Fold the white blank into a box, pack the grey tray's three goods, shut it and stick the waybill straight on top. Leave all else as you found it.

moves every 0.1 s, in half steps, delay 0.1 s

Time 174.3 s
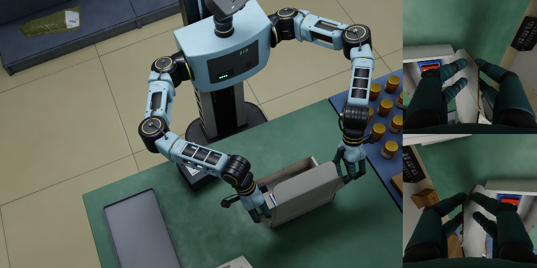C560 R510852378531591474477534591004t519489631i519510631m481512631r481488631e430816435 L579852407497590457546463419008t519513631i519489631m481489631r481513631e594809506

Rt500500499i500499500m500494500r500501500 Lt500495500i500505500m500505500r500494500
R499500503t500504498i500494497m500496498r500505498 Lt500499500i500501500m500502500r500497499
Rt500507496i500489494m500491495r500509495 Lt500497498i500506497m500506497r500493496
Rt500510496i500485493m500488493r500515493 Lt500494496i500510494m500511494r500488493
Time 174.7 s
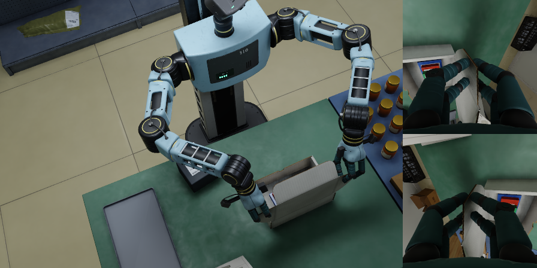C560 R510852378531591474477534591001t519491631i519508632m481508632r481491632e430816435 L579852407497590457546464419002t519510632i519492632m481492632r481510632e594809506

Lt500492496i500512493m500513493r500486493
Ri500487494r500513494 L499498503i500511495m500512494
hold
hold
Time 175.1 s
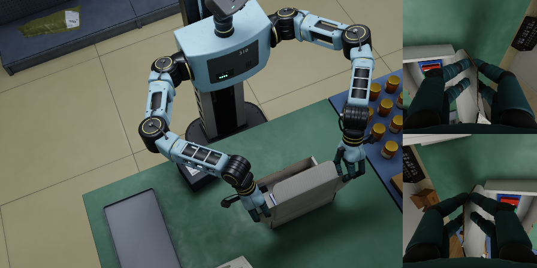C560 R510852378531591474477534591000t519492631i519507631m481507631r481492631e430816435 L579852407497591458546464419000t519509630i519494630m481494631r481509631e594809506

L500496500
hold
hold
L499498503
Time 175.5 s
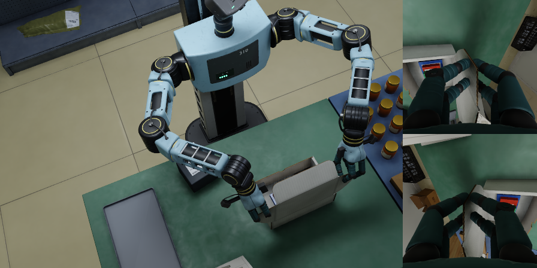C560 R510852378531591474477534591000t519492631i519507631m481507631r481492631e430816435 L580852407497591458546464419000t519509630i519494630m481494631r481509631e594809506

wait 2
R494500521497520495500e481492503 L490500520496478502500
R490504538496538491500 L480502537493456504500e514478529
R485504552494552487500 L471504550490440507500
R487506555497558486500 L467504552492436511500
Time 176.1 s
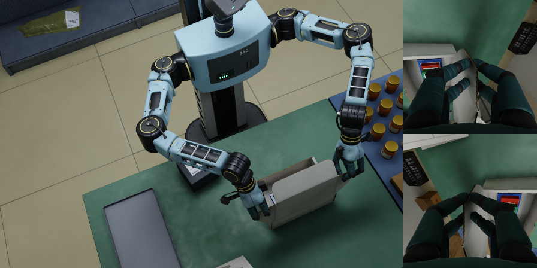C560 R509852380530590470486535593000t519492631i519507631m481507631r481492631e427815435 L579852409501590456554463425000t519509630i519494630m481494631r481509631e596807508

R493504546511558486500 L470504539501438520500
R499504534525556483500 L475504526508440530500
R504504527535554481500 L477504516512444539500i500509496r500489495
R507504523539552479500 L478502513514446542500
